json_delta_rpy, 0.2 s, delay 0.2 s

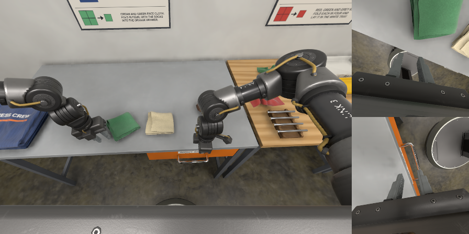R 407 -116 878, 5 0 -100, -100 3 -5, 32. L 428 320 928, 5 -16 -99, 29 -94 17, 33. Base. Head 0 54. Camera 123 0 1515, 58 0 -81, 0 -100 0

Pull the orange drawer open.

{"right": {"position": {"x": 0.2, "y": -0.2, "z": -7.8}}, "left": {"position": {"x": 0.5, "y": 0.2, "z": -0.9}}}
